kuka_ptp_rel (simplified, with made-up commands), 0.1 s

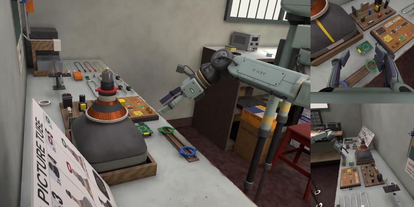R joints -32 94 83 133 117 62 -52, 606 -343 885, 39 -59 -71, -84 -55 0, 69. Torso joints 591. Base. Camera 1204 147 1209, -69 -62 -38, -69 72 8

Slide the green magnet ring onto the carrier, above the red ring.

PTP_REL {A1 0.63, A2 -1.30, A3 2.15, A4 1.40, A5 3.44, A6 0.67, A7 -2.14}
